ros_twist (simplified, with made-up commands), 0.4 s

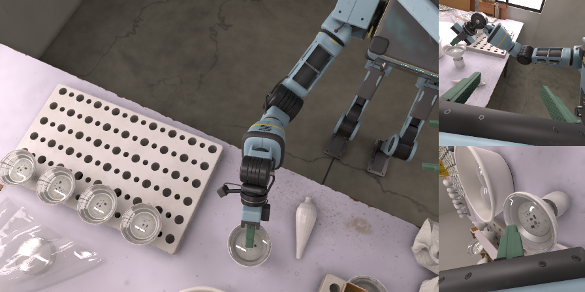R 801 -248 170, 72 25 -65, -62 -20 -76, 0. L 413 58 319, 13 -92 -37, -99 -12 -5, 110. Camera 937 -174 1257, -30 -23 -93, -45 89 -8

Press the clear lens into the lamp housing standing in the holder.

right_twist: {linear: {x: 0.000, y: 0.000, z: -0.041}, angular: {x: 0.00, y: -0.01, z: 0.00}}
right_gripper: {position: 0.000}
left_twist: {linear: {x: 0.000, y: 0.000, z: 0.000}, angular: {x: 0.00, y: 0.00, z: 0.00}}
left_gripper: {position: 0.110}
